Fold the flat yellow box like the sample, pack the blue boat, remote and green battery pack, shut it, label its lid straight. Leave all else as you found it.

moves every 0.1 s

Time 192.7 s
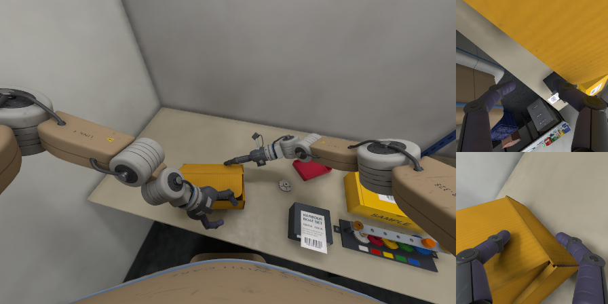C552 R504641348413549505544572553078t500456646i500551647e580571297 L499627292555583504559457568052t500537647i500468646e412546302 E500552

Ri500508499 L501460498502498503500t500497499e511461505
Ri500494500 L502461505506496507500t500497499e524455506
Rt500499500i500492501 L501465509507496508500e526456503
L499481519504497506500
L497496528
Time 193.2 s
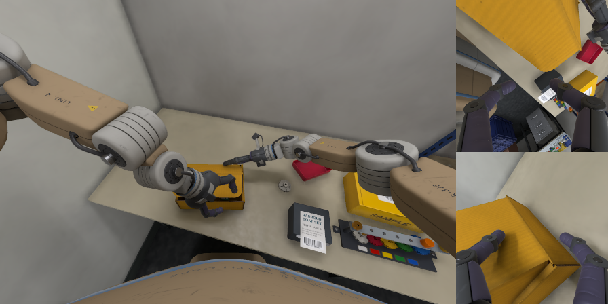C552 R504642348413549505544572553080t500452646i500549647e579571297 L498613299546588513560458568049t500534646i500468646e419528304 E500552

L496504522
hold
L500499500
hold
hold
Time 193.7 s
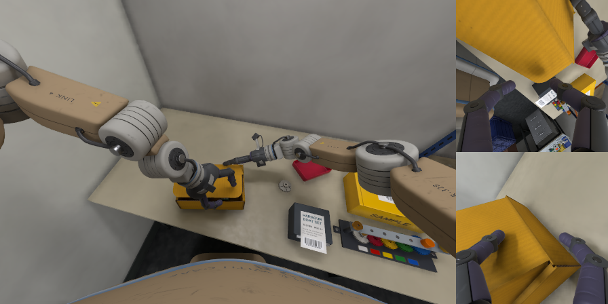C552 R504642348413549505544572553080t500452646i500548647e579571297 L498614303546588513560458568049t500534646i500468646e417529304 E500552

hold
R499498498
L500499498
hold
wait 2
R505490493505504497500 L498507496501505500500
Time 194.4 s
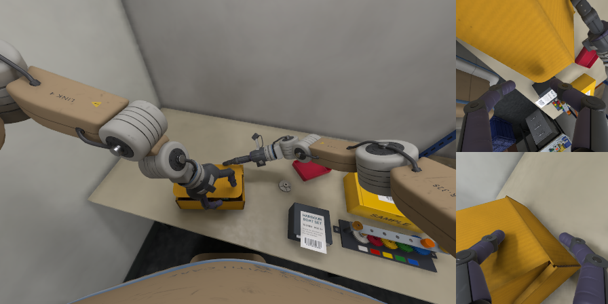C552 R503642348413549505544572553080t500452646i500548647e579571297 L498614303546588513560458568049t500534646i500468646e417530304 E500552

R510482489509507495500 L496516493501510500500
R510485489508506496500 L496520492500508500500
R504498492 L498519493
R500506495 L499520495
R499508496 L499521496
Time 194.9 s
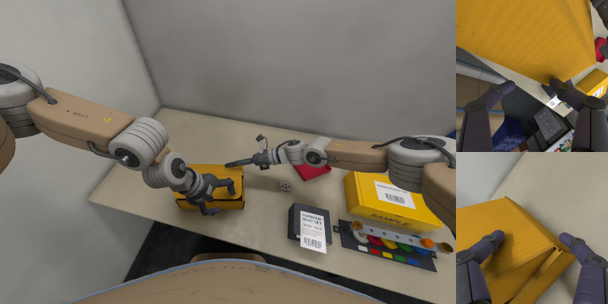C552 R507639345416553516551565556080t500452646i500548647e593567296 L497624300547588509566458562049t500534646i500468646e415538304 E500552

R499508496 L499518496
R500507497 L499513497
R500504497 L500507498
R500502498
Lt500500501
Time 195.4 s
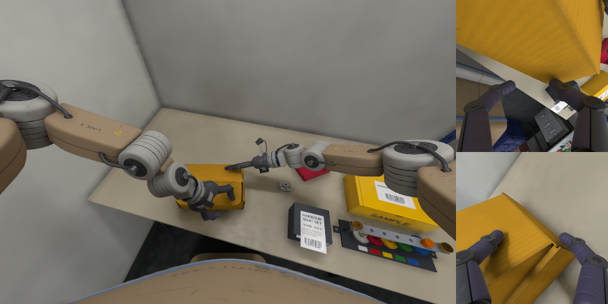C552 R506642344416552515551566556082t500450646i500548647e591569295 L497630299547588509566458562049t500533646i500468646e416544304 E500552

Rt500502500
Rt500503500 L499500499
L500506503503498503500t500501500
R500500498500500500500t500503500 L500513507507496507500e524501504
Rt500503500 L501516511510494510500
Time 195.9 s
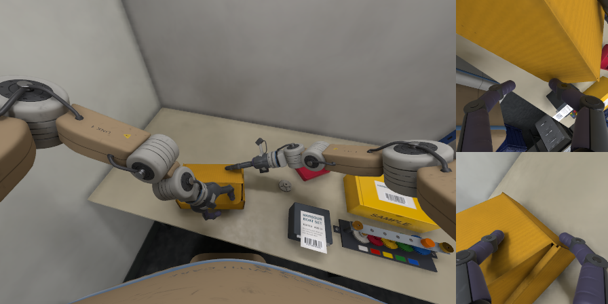C552 R507642344416552515551566556081t500451646i500548647e592569295 L497633301542590516566458562048t500533646i500468646e420543304 E500552

R500499499 L502514514511493510500
L502510516511493509500
L501507515510494508500t500502500
R499499497502499498500 L500506509506496506500
R499500496505499496500 L499506501t500503500
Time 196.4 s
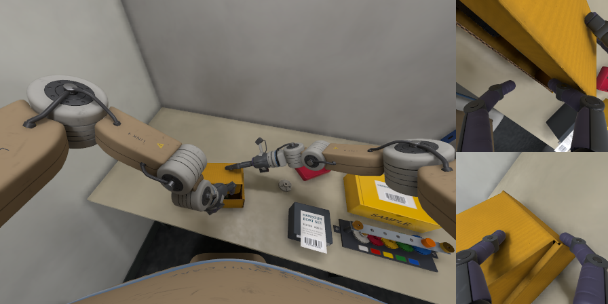C552 R506642344417553516551564557079t500453646i500549647e591568296 L497638308527591532566458562047t500532646i500468646e436544305 E500552

R498501495506499495500 L499507497
R498502495506499495500i500498499 L499508494500499500500t500504501
R498502495506499496500t500499500 L499507493
R497503495506499496500 L499506493
R497503495504499496500i500499500 L499503495
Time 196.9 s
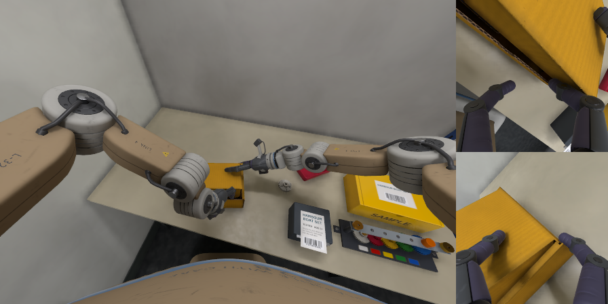C552 R506643344420556521554555563078t500452646i500547646e593567296 L497642305527591533566458562048t500532646i500468646e437548304 E500552

Rt500499501 Lt500504500
Rt500499501i500500501
Lt500505500
Rt500499500 L499497498
L497486494
Rt500498500 L495471490t500505501
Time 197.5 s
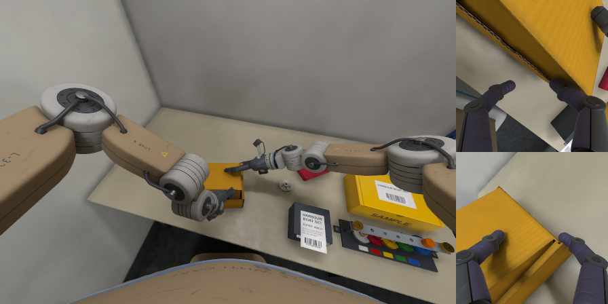C552 R506643343420557521555554564079t500452646i500548647e593567296 L496639304527591533566458562050t500534646i500468646e437547304 E500552

L491461499
L488461512t500501501
L485481523t500499500
R499498498t500501501 L485505524t500499500e474500500
R506485501500501500500 L490521513t500498499e485515499
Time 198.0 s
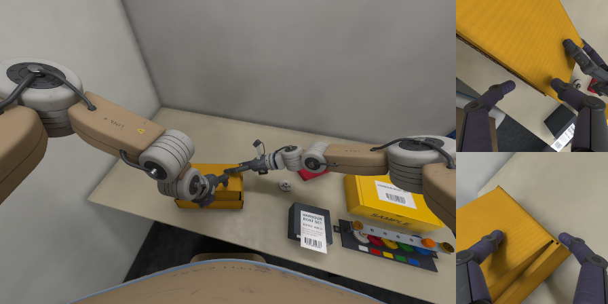C552 R506643343420557520555554564081t500450647i500548647e593567296 L491631312527591533566458563051t500535646i500468646e429538305 E500552

R514471505498503500500t500502500 L496524500
R524468502494507501500 L499522492t500499500
R530475496490511503500 L500519492t500498500
R533482492488513504500 L500516494
R533485491487513504500 L500514496t500497500
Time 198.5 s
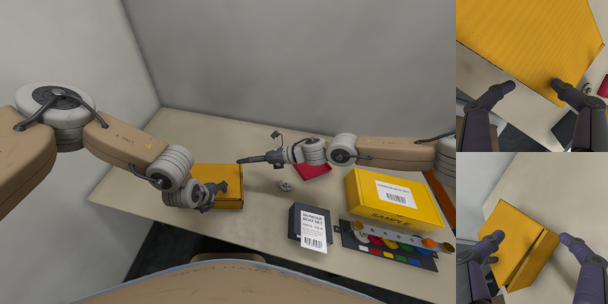C552 R520630343422557525562564546079t500452646i500548647e607558292 L490641310527591533566458562051t500535646i500468646e428547305 E500552

R533483492487513504500 L499513497t500497500
R532484492488512503500 L499512497t500497500
R521488494492508502500 L499507498t500497500
hold
R500499499 Lt500496500
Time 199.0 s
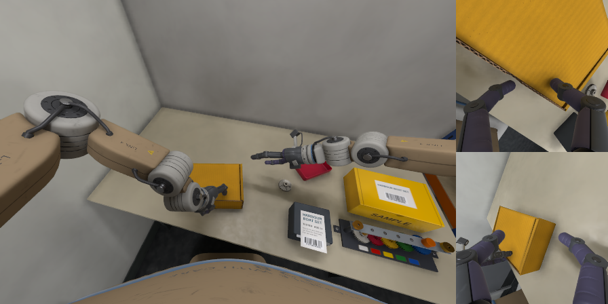C552 R531625341424558528565572527079t500452646i500548647e618554286 L490645310527590533566457562050t500535646i500468646e428551304 E500552

hold
R499499499500500500500 L499500499
L499489499
L499476498t500496499
L500467499t500499500
